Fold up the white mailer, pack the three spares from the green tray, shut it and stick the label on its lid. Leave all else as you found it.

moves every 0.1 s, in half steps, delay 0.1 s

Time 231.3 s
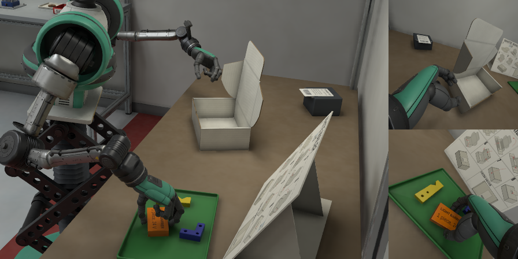C527 R491684489497600499599503510050t515513625i523579626m506577626r490540566l479540559e399659524 L524653668491557419400497509035t515478624i524428626m506428626r490460567l479461560e422637730

Rt500504500i500495500m500499500
Rt500499500i500495500
Rt500505499i500498499m500497499
Rt500513498i500495499m500493498r500500497l500500498
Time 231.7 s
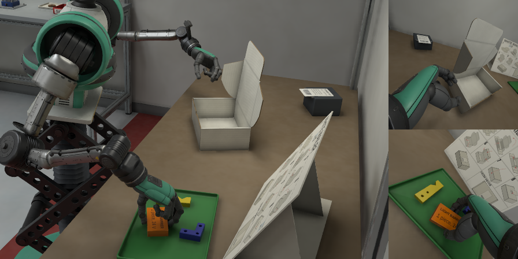C527 R491684489497600499599503510048t515512625i524575626m506576626r490540566l479540559e399659524 L524653668491557419400497509035t515478624i524428626m506428626r490460567l479461560e422637730

Rt501522496i499492498m500490497
R500496500i499491498m500490497r500500497l501500497
R501484502t502521496i499489498m499488497r500500497
R501466502r500500497l501500498
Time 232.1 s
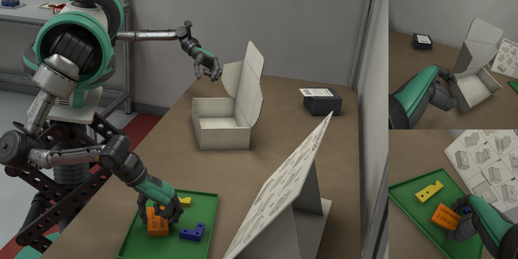C527 R491684489497600499599503510045t515515624i524575625m507575625r490540563l479540557e399659524 L524653668491557419400497509035t515478624i524428626m506428626r490460567l479461560e422637730

R500446500r500500497l500500498
R500442500m500489497r500500497l500500498
R501454502
R501474502r500501497l500501498
